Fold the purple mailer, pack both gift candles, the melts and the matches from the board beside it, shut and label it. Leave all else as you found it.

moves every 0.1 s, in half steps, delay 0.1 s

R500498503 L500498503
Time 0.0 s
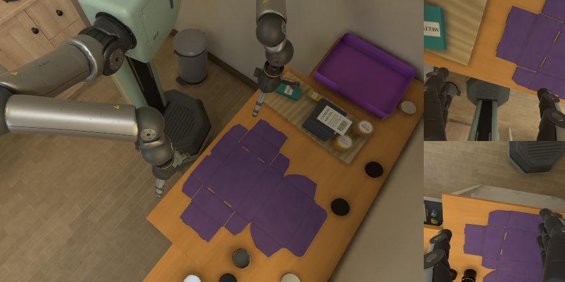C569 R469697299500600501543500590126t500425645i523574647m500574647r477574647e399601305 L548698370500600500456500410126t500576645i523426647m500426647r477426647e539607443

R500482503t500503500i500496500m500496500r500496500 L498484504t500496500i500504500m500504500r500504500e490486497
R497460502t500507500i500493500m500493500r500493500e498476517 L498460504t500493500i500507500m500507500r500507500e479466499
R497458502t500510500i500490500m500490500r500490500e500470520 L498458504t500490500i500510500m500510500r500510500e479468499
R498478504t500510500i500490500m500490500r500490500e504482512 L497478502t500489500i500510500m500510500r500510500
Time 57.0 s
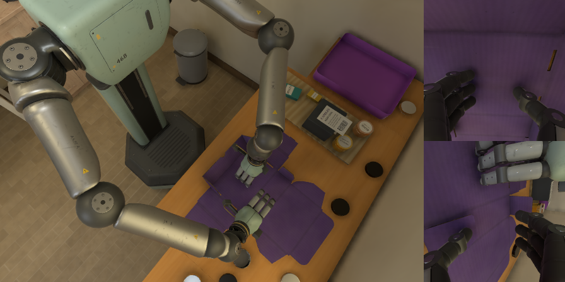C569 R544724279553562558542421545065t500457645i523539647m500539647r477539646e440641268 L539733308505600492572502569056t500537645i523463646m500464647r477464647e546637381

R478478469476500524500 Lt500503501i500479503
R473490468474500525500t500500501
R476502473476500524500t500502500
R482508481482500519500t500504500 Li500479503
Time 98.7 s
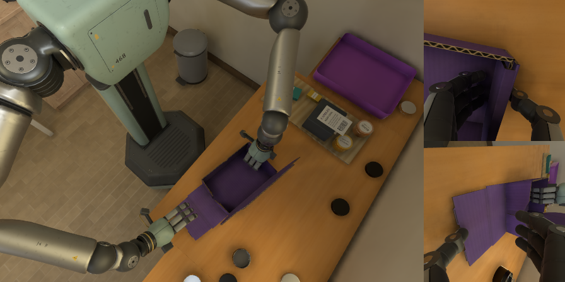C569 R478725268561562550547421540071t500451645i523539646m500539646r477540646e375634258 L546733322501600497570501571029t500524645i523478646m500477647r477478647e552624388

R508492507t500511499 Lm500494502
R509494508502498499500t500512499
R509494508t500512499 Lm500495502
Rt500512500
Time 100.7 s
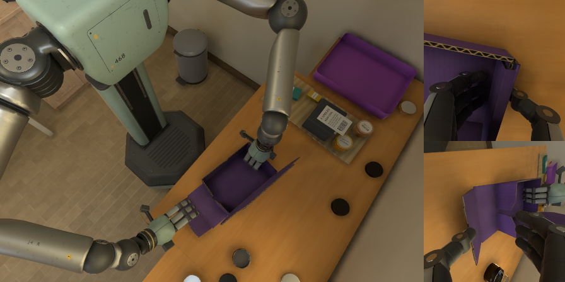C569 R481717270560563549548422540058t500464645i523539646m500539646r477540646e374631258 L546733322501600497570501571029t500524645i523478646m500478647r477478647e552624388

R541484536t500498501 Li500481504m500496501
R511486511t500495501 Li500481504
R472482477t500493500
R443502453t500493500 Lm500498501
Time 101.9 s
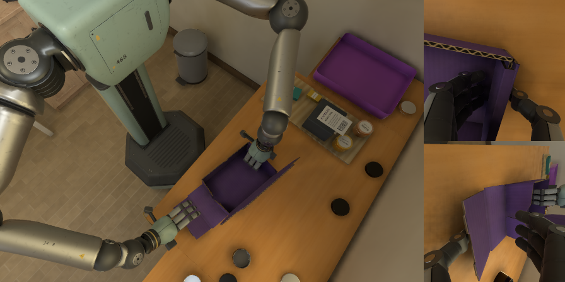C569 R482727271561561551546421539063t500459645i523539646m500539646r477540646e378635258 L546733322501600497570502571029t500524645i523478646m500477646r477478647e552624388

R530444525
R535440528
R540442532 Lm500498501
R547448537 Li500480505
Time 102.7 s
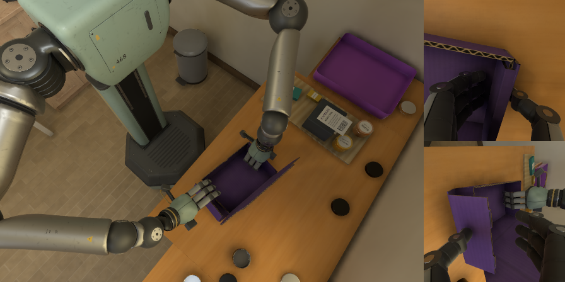C569 R498706285561561550547421540065t500457645i523539646m500539646r477540646e383631256 L546733322501600497570501571028t500524645i523479646m500478647r477478647e552624388

R514498512
hold
Li500479505
Lm500499501
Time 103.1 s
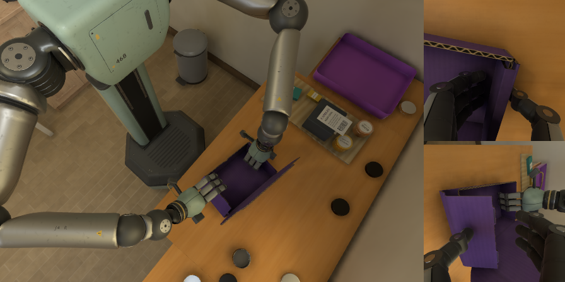C569 R502705288561561550547421540063t500459645i523539646m500539646r477540646e386631256 L546733322501600497570501571029t500524645i523479646m500478647r477478647e552624388

hold
R504502502 Li500478505
hold
R504502502t500500501
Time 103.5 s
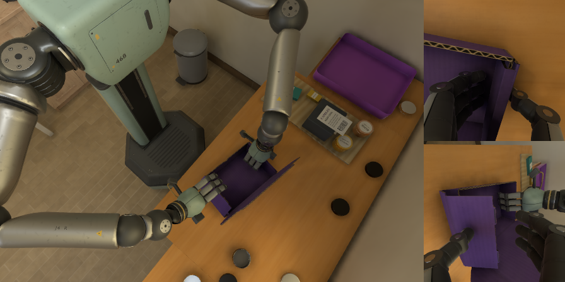C569 R502705288561561550547421540062t500460645i523539646m500539646r477540646e386631256 L546733322501600497570501571029t500524645i523478646m500478647r477478647e552624388

R504502502
Rt500499500
Rt500498500
Rt500501500 Li500478504
R481498482t500504500i500496500m500496500r500496500
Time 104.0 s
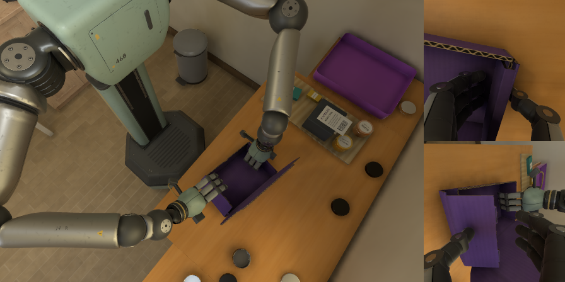C569 R503705288561561550547421540062t500460645i523539646m500539646r477540646e387631256 L546733322501600497570501571029t500524645i523478647m500478647r477478647e552624388

R446496454t500508500i500493500m500493500r500493500 Li500477504
R421500435t500511500i500490500m500490500r500490500 Lm500500501
R414508433500502500500t500512500i500489500m500488500r500489500 Lm500501500
R412520437t500511500i500488500m500488500r500488500
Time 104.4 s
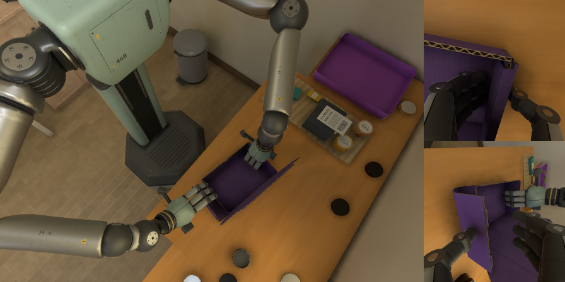C569 R493705279561561550547421540051t500466645i523534646m500534647r477534646e378629257 L546733322501600497570501571029t500524645i523478646m500477647r477478647e552624388

R413530441t500505499i500498500m500498500r500498500
R429552451t500514496i500493499m500494499r500494499
R455578469t500502500i500498500m500498500r500498500e506512501
R495576497t500502500i500498500m500498500r500498500
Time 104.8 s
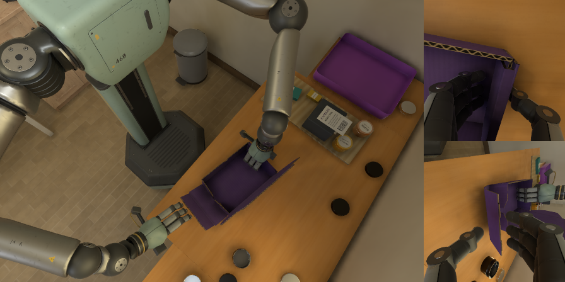C569 R474712266562561550547421539032t500476644i523525646m500525646r477526646e367629260 L546733322501600497570501571029t500524645i523478646m500477647r477478647e552624388

R537554527t500509498i500495499m500494499r500494499
R558518548502500499500t500498500i500499500m500499500r500499500 Lm500501500
R565482553503500495500t500497501
R562466550505500493500 L499526506
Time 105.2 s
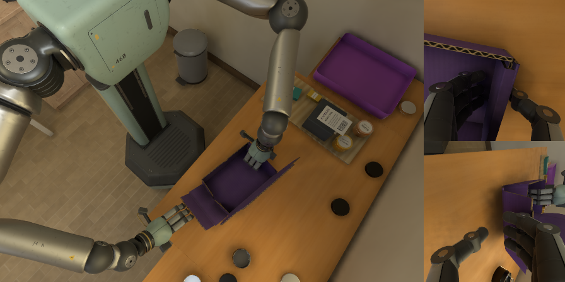C569 R479724270562560551546420538021t500482643i523521646m500520646r477521646e374634259 L546733322501600497570501571029t500524645i523478646m500477646r477478647e552624388

R562470550507500492500 Lm500502500
R561482549507500492500 Li500477505
R557496547505500493500
R552506538500500500500t500499500i500501501e543512494
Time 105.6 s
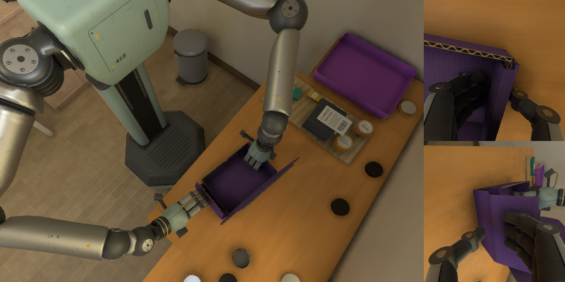C569 R492718281565554553542416535027t500477645i523521646m500521646r477522646e380636258 L546733322501600497570501571029t500524645i523478646m500477646r477478647e552624388

R547514527493500508500m500501501
R534514517484502515500
R517512512475502520500
R510508510469502522500m500499500 Lm500503501
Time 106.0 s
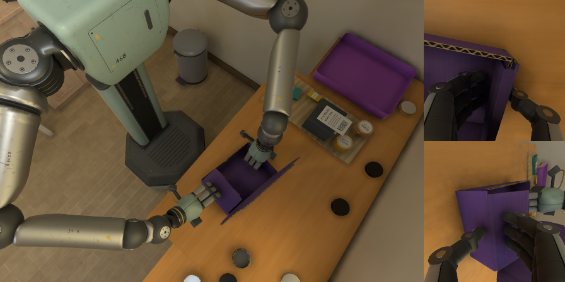C569 R501720287562559551545420538029t500477645i523522646m500523647r477522646e389638257 L546733322501600497570501571029t500524645i523478646m500477646r477478647e552624388

R506510511467502523500
R506514511466504522500 Lm500503500
R506518511468504520500
R505520509468506520500i500498500e553484496 Li500476505
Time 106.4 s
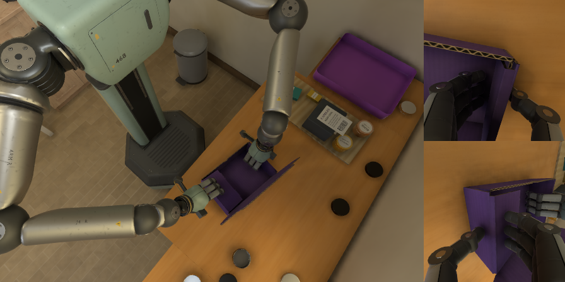C569 R503722288553578534557438554028t500476645i523524647m500522647r477522646e396634255 L546733322501600497570501571029t500524645i523478646m500478647r477478647e552624388

R505520509466506519500
R503520508471504515500i500497499m500500499
R501518504477504513500
R501518502481504512500i500496499 Lm500503500
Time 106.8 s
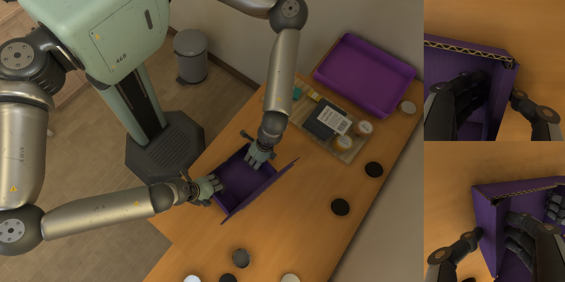C569 R503725289544589513565459564029t500475645i523524647m500522647r477522646e407631255 L546733322501600497570502571029t500524645i523478646m500478647r477478647e552624388

R501520502481504512500
R500520503481504512500t500502500i500498500
R501518504482506509500t500505499m500499500r500499500
R502518503482506509500t500508498i500496499m500497500r500497500 Li500476505
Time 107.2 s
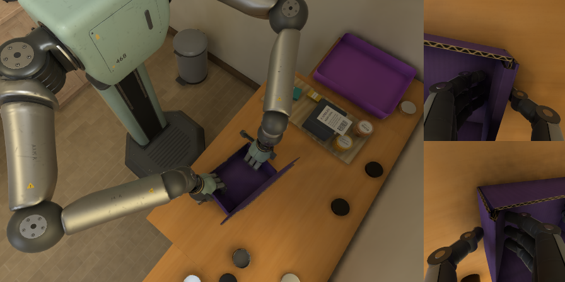C569 R503729289537593499570473567029t500476645i523523647m500522646r477522646e416631257 L546733322501600497570502571028t500524645i523478646m500478647r477478647e552624388

R501516502482506509500t500506498
R504512502485504507500i500495499
Rt500502500i500498500 Li500475505
R501504502t500501500r500501500
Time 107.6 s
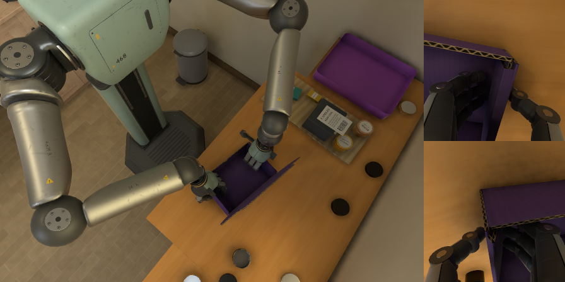C569 R503732289531594486573486566024t500479644i523522646m500520646r477520646e426632259 L546733322501600497570502571028t500524645i523478647m500478647r477478647e552624388

Rt500501500i500499500m500501500
Rt500500501
R500502500503498498500t500507498i500495499m500497499r500498499
R497502500505496493500t500516495i500490498m500492498r500493498
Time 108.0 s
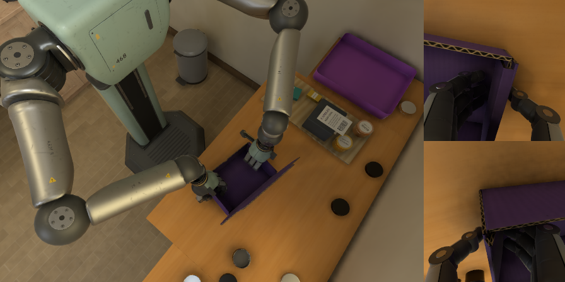C569 R504732290531594485573486567026t500478645i523522646m500521646r477520646e426632260 L546733322501600497570502571026t500524645i523478647m500480647r477478647e552624388

R496500498505496491500t500525489i500486495m500487496r500488496 Lm500500499
R496500498505496491500i500486495 Li500476504
R497498500507496489500t500522490i500485495m500487496r500490497 Lm500499500
R497494500506496488500r500489497 Lm500498501
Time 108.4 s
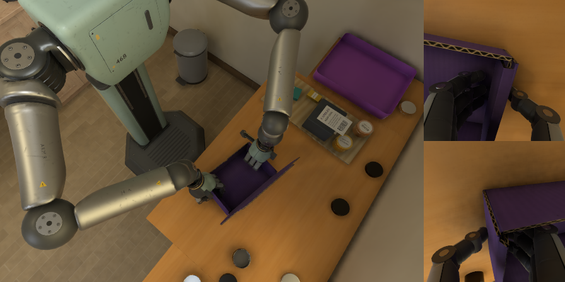C569 R502732289537592490571480568015t500484643i523518646m500517646r477516645e420634258 L546733322500600498570501571026t500524645i523478646m500480646r477478647e552624388

R497494500506496488500m500487496
R497496500507494489500t500518492r500489496e465498494
R497496500507494489500 Lm500498500
R496494498506496488500 Li500477505
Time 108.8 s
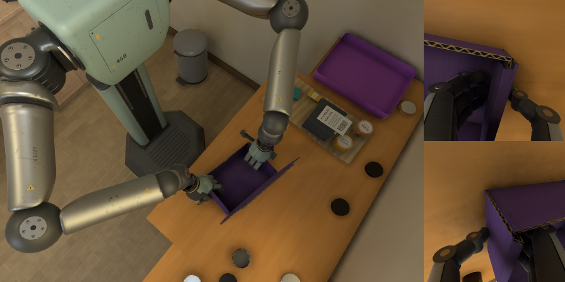C569 R502732289544590495567471569012t500486642i523517646m500516646r477515646e412634256 L546733322501600497570501571027t500524645i523477646m500479646r477478647e552624388

R496496498505498491500
hold
hold
R500496500500498497500t500515494i500487495m500487494r500488495 Li500478505
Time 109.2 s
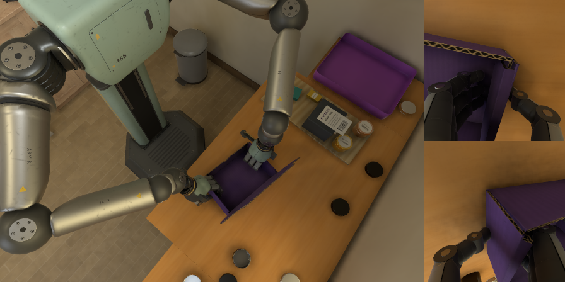C569 R501732289548588498564466569011t500487642i523517646m500516646r477515646e407635256 L546733322500600497570502571028t500524645i523477646m500478646r477478647e552624388

R499496498507496489500t500518492i500485494m500485493r500486494
R496496498513494485500t500519491i500484494m500484493r500485493
R498494497510494487500t500521490i500483493m500483492r500483492 Li500479505
R499494498503498495500t500520491i500483493
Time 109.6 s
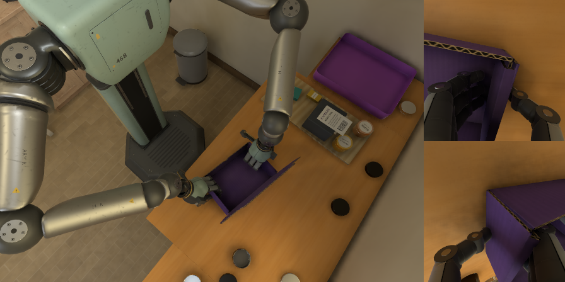C569 R501732288554584504560459569010t500488642i523517646m500516646r477515646e401636256 L546733322500600497570502571028t500524645i523477646m500478646r477478647e552624388

R501496502495502507500
R504498502490506513500
R504496502492504509500
Li500480506m500500501
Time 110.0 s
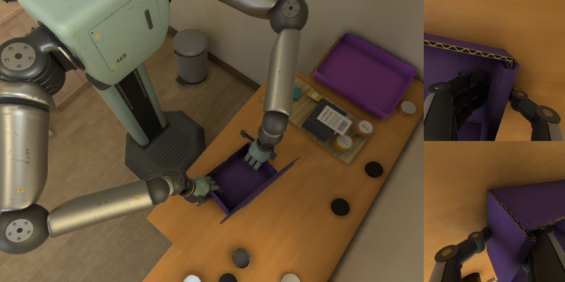C569 R501732288548587499564466569008t500489642i523514646m500514645r477513645e405635256 L546733322500600497570502571028t500524645i523477646m500478646r477478647e552624388

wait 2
Li500480505
Rt500518491 Lm500499500
Li500479505
R500494500
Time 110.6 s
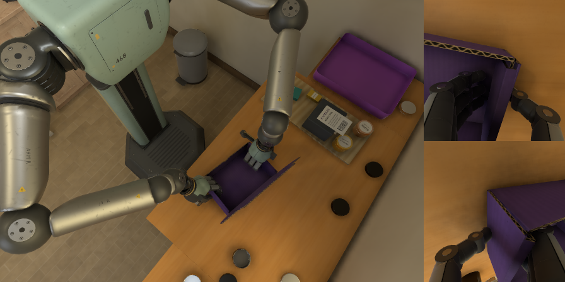C569 R501732288548588498564466569007t500489642i523514646m500514645r477513645e406635256 L546733322500600497570502571028t500524645i523478647m500479647r477478647e552624387

hold
hold
hold
L499482506
Rt500517492r500484492 L499436506
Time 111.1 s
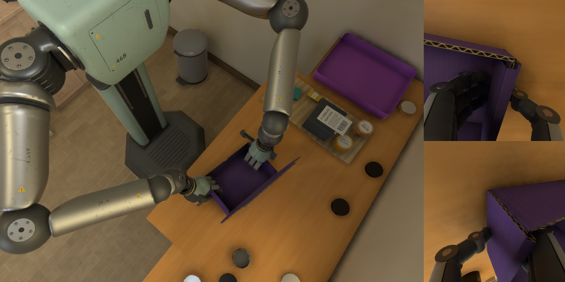C569 R501731288548588498564466569007t500489642i523514646m500514645r477513645e406635256 L546733322500600497570502571028t500524645i523478647m500478647r477478647e552624388

L500402500i500496500
Rt500518492i500486494m500485493r500484492 L496392501498500497500i500513497e504436512
L487410493492498506500i500517496e504454515
R498500504 L480432478485498514500i500514496e510474525
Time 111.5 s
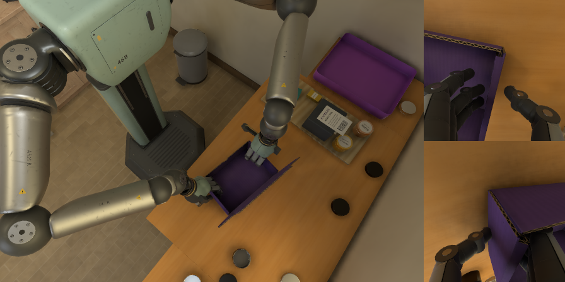C569 R502731288548588498564466569006t500489642i523512645m500512645r477511644e406634256 L546716322503600497570500571028t500524645i523464651m500478647r477478647e554613391

L473464465479498519500
L471486459474496523500
L467496457474496525500
Rt500521490i500488495m500487494r500487493 L461496454474498525500t500496499
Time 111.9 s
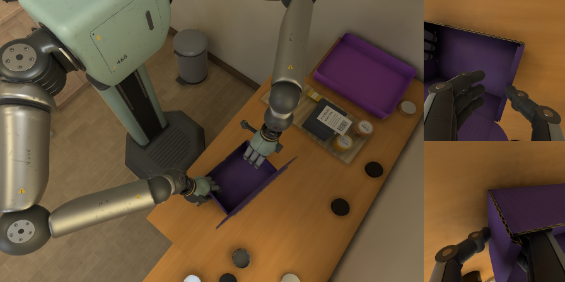C569 R501732288548588498564467569006t500488643i523512645m500511644r477510644e406635256 L541706315491598483567519572032t500527646i523478647m500478647r477478647e557612398

Ri500490496m500489495r500489495 L455498452471498525500t500489498
Rt500528485m500492497r500494498 L449502448468496527500t500481497
Rt500529484 L443504443468498530500t500470496
L438504440465498533500t500458495e504558515
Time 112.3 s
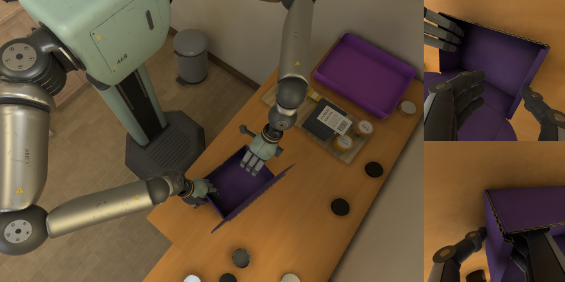C569 R499732286546588497565468569007t500482645i523508644m500507643r477505642e404634255 L536704307478591466560540569057t500553646i523478647m500478647r477478647e559618403

L430506433462498535500t500446493
L419506429461498538500t500434491
R500500500500500500500t500535483 L500500500502500499500t500438494i500485500m500485500r500485500
L504502515
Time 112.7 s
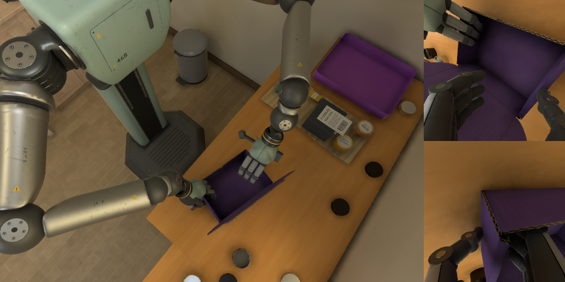C569 R497731285545589495567471569010t500475645i523505643m500503642r477502641e403634255 L533703299469582452553557563078t500574641i523478647m500478647r477478647e560624406

hold
R514496515503496495500t500530485
R519496518
R518496516500498497500 L474508493t500487499i500503500m500503500r500503500
